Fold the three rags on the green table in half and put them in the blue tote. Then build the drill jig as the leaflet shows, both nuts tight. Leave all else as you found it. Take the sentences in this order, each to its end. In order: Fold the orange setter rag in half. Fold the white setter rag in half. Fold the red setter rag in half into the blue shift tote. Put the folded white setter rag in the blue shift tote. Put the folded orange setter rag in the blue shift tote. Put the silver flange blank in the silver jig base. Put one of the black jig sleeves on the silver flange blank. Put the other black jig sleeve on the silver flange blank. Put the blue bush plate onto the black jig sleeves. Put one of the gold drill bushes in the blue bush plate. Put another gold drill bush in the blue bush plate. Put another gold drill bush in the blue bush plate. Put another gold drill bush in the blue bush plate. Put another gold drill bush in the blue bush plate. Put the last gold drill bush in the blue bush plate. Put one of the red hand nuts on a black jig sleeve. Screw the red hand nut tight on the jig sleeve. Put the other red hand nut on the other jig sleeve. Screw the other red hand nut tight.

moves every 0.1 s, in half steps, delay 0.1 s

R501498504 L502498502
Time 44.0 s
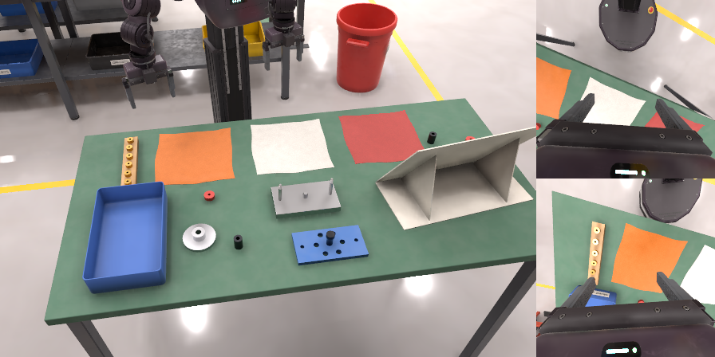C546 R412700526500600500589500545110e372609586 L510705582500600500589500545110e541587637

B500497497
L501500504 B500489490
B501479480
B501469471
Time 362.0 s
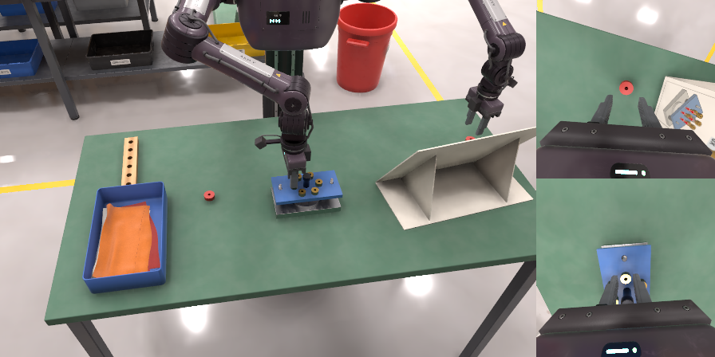C546 R514730470500600500484500599027e449628488 L664739535500600500530500405045e639627592

R470480506502470500520
R466492505502468500500
R464496505500468500500
R464498507500468500500
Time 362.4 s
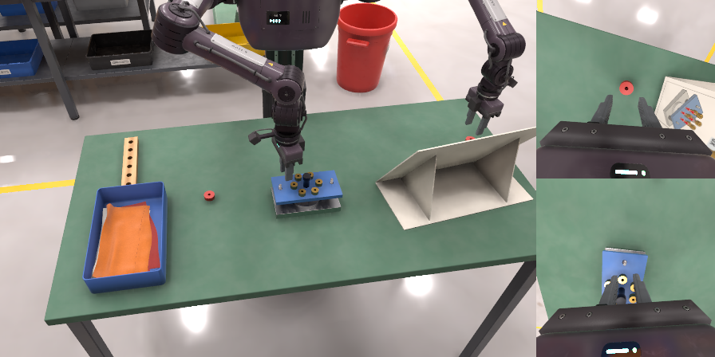C546 R508724471500600500464500593027e444623489 L664739535500600500530500405045e639627592

R464498505500466500500e478482506
R464500505500466500500e480482506
R464502505500468500500e480486506
R464502507500468500500
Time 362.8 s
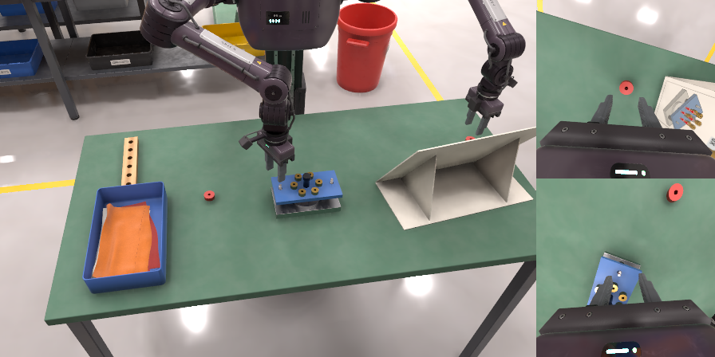C546 R501724472500600500442500581047e438619491 L664739535500600500530500405045e639627592

R462502506500468500500
R462502505500466500500
R462502505500466500500
R464502507500468498500
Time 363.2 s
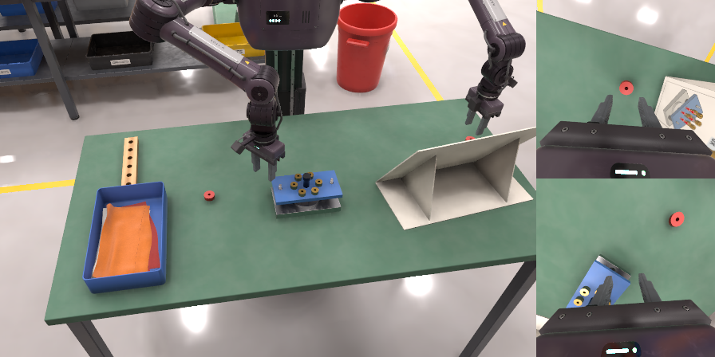C546 R493725472499600500423499564047e433617493 L664739535500600500530500405045e639627591

R462502506500468500500
R462502505498468500500
R462504506500468500500
R462504506500468500500
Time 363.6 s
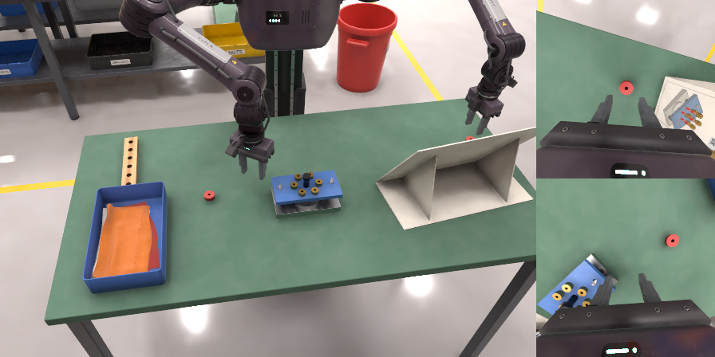C546 R485726473500600500409500542047e427615495 L664739535500600500530500405045e639627591

R462504506500466500500
R462504506500466500500e469510514
R462504506500468500500e462522517
R460504506500468500500e461518519
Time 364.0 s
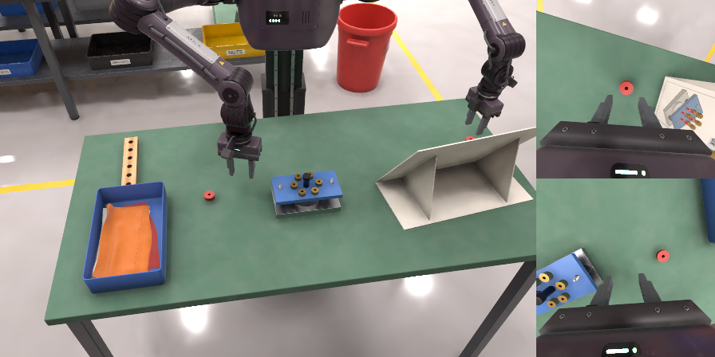C546 R477727474500600500402500518047e421615498 L664739535500600500530500405045e639627591

R460504506500468500500e468508518
R462506506500468500500e472510517
R462508506500466500500e467516520
R462512506500466500500e472522519
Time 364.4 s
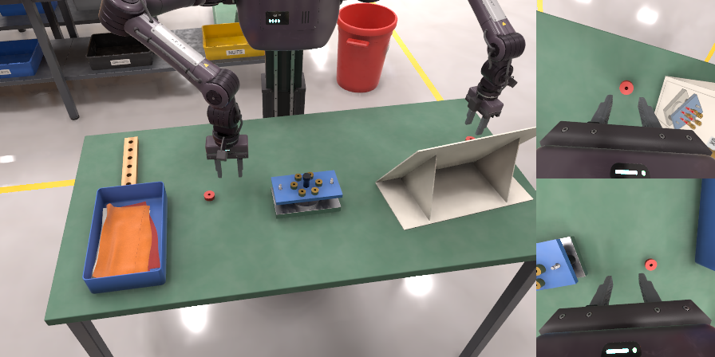C546 R469728475500600500400500493047e413618502 L664738535500600500530500405045e639627591

R462514505500468500500e472526519
R462518506500468500500e474526519
R464522505500468500500e480522516
R466528505500466500500e483522515
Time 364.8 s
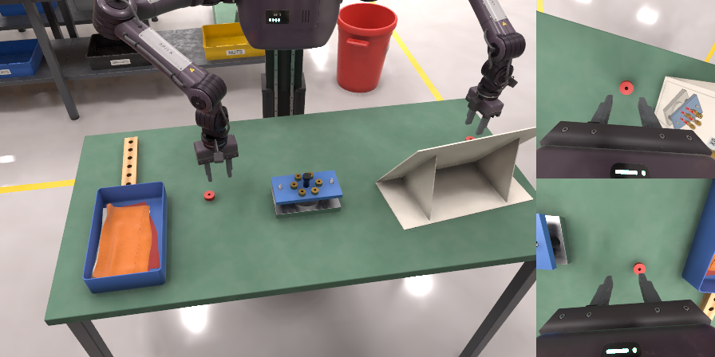C546 R461731476500600500405500468047e406623507 L664738535500600500530500405045e639626591

R468532506500468500500e483524513
R473536505498472500500e487524512
R479536504498478500500e493520507
R483532505500484500500
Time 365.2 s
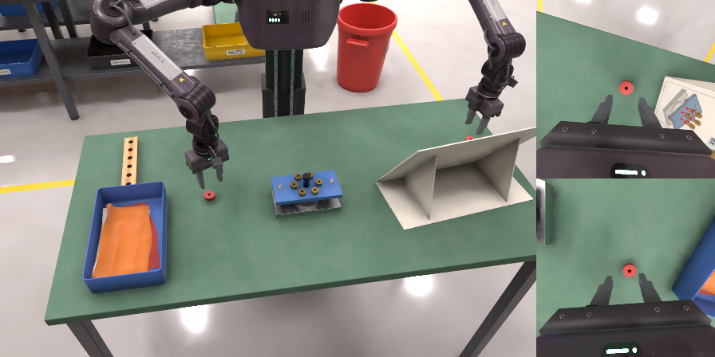C546 R454739476499600500416500446047e402628510 L664738535500600500530500405045e639627591

R489524504500488500500
hold
R498502502
hold
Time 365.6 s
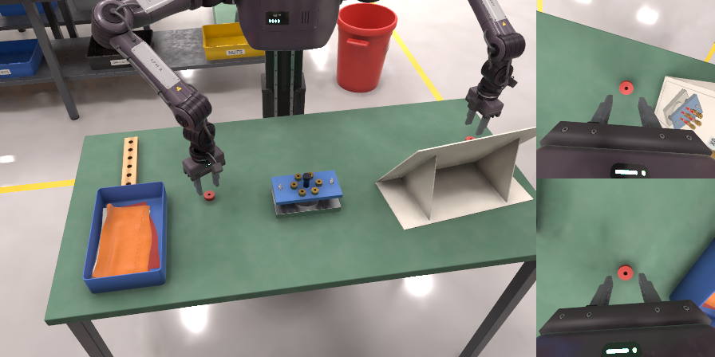C546 R452744477499600500421499439047e402631510 L664738535500600500530500405045e639627591

hold
R499504504
R500508502500500498500
R500510502
R500514502
